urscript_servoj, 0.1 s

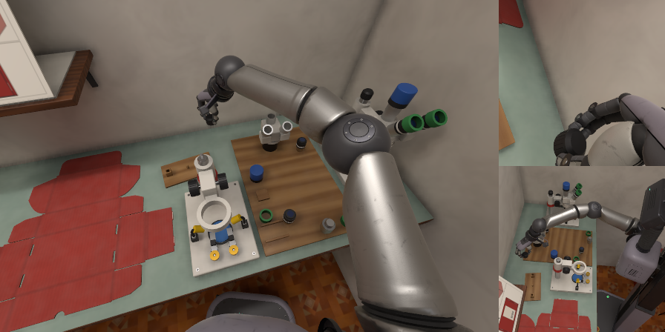R joints 104 0 74 55 -71 -48 3, 600 163 164, 0 0 -100, 65 76 0, 23, tips 13 20 104, 20 55 105, 5 56 105, -9 36 47. Torso joints 725. Base. Camera 125 6 589, 59 5 -81, 8 -100 0
servoj([1.8078, 0.0000, 1.2894, 0.9534, -1.2433, -0.8408, 0.0478])
rq_move(182)
set_thumb([0.013, 0.020, 0.104])
set_index([0.020, 0.055, 0.105])
set_middle([0.005, 0.056, 0.105])
set_ring([-0.009, 0.036, 0.047])
set_torso([0.725])
set_base([0.000, 0.000, 0.0000])

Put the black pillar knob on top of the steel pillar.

servoj([1.8071, -0.0215, 1.3978, 0.9061, -1.1427, -0.9465, -0.2206])
rq_move(230)
set_thumb([0.014, 0.034, 0.101])
set_index([0.019, 0.047, 0.103])
set_middle([0.005, 0.050, 0.103])
